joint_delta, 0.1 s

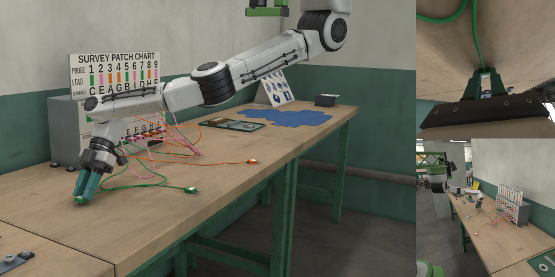R joints -65 68 90 53 -36 -76 -92, 807 466 27, -4 58 -82, -100 -6 0, 24. Torso joints 530. Base. Camera -16 1195 449, 50 -83 -24, -86 -52 2

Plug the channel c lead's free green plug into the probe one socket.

R453531498597480475549490 B500500500
